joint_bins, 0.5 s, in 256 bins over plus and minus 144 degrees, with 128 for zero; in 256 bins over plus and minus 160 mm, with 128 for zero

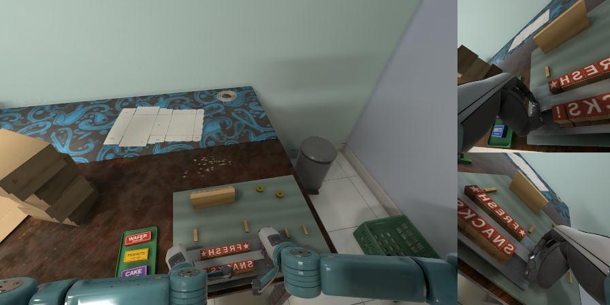R joints 24 44 -76 119 -9 -73 82, 328 -157 778, 0 0 -100, 100 0 0, 5, tips 17 32 106, 19 59 108, 6 45 66. L joints 43 20 -98 107 3 -101 118, 327 71 778, 0 0 -100, -91 -43 0, 5, tips 18 -32 107, 19 -60 108, 6 -45 66. Torso joints 363. Base. Camera 129 -14 1421, 69 -12 -72, -18 -98 0

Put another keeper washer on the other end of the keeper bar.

128 128 128 128 128 128 128 15 128 126 129 128 131 129 128 128 128 128 128 128 128 128 128 128 12 128 130 129 128 125 129 128 128 128 128 128 128 128
